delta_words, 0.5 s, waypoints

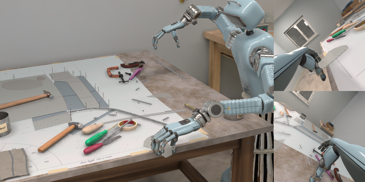R 147 550 2229, 0 100 0, -100 0 -10, 108, tips 16 23 126, 25 155 127, 7 155 127, -11 156 122, -28 156 103. L 77 753 1367, -22 97 -9, 91 23 35, 58, tips 16 -55 129, 24 -131 127, 7 -128 128, -11 -127 122, -27 -127 106. Camera 762, -2 34 94, 100 5 0

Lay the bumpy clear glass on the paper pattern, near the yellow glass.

R right 0 L left 6 up 38 away 18 tipaway 0 close 14t500491500i500511500m500505500r500502500l500500500
